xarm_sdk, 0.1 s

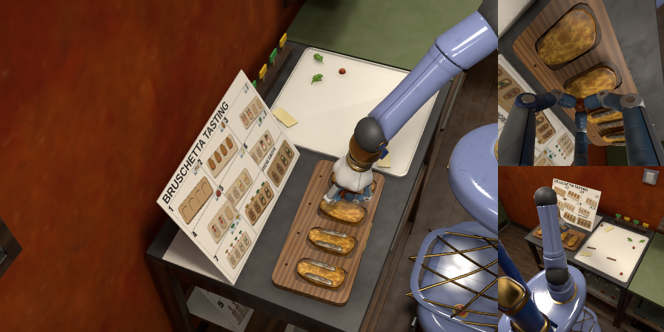R 435 277 81, 21 1 -98, -54 84 -11, 14, tips 0 -16 131, 12 7 131, -13 8 131. Base. Camera 186 1116 1309, 31 -54 -78, -90 -43 -7
arm.set_servo_cartesian([434.9, 277.5, 81.4, -173.8, 10.8, -146.3])
arm.set_gripper_position(84)
arm.move_thumb(0.0, -16.4, 131.3)
arm.move_index(11.7, 6.6, 131.5)
arm.move_middle(-13.2, 7.6, 131.4)
base.move(0.0, 0.0, 0.0)

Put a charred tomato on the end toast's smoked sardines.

arm.set_servo_cartesian([433.7, 350.6, 81.3, -172.4, 13.4, -145.5])
arm.set_gripper_position(0)
arm.move_thumb(0.0, -12.4, 129.4)
arm.move_index(6.1, 3.3, 127.8)
arm.move_middle(-7.7, 5.0, 128.3)
